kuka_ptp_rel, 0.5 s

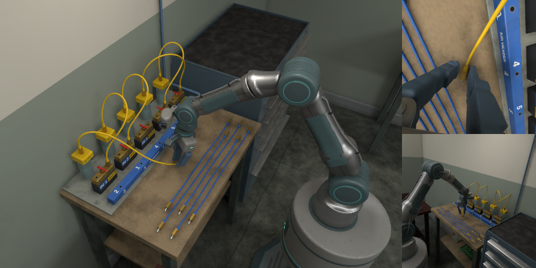R joints -7 29 99 5 41 128, 624 89 41, 17 8 -98, 82 -57 10, 21. Torso joints 27. Base. Camera 175 866 1051, 30 -65 -70, -90 -44 3

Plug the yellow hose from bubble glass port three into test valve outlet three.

PTP_REL {A1 -1.17, A2 3.04, A3 -0.96, A4 -1.00, A5 -2.17, A6 1.72}
